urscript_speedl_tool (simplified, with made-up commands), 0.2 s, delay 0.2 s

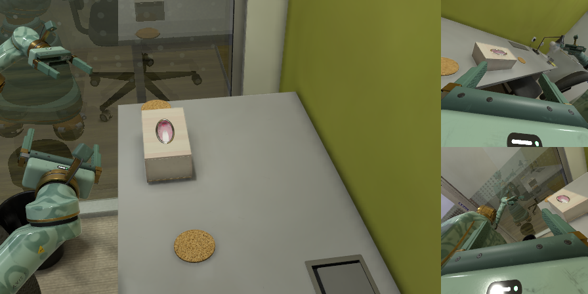R -288 580 725, -19 7 98, 90 41 14, 110. L -406 706 1208, 80 13 -59, -53 -31 -79, 110. Camera 900, 1 63 78, 100 -1 0

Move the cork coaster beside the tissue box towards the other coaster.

right: speedl(in_tool([0.000, 0.000, 0.000, 0.00, 0.00, 0.00]), a=5)
right: rq_move(0)
left: speedl(in_tool([-0.074, -0.156, 0.136, 0.28, -0.80, -0.27]), a=5)
left: rq_move(0)
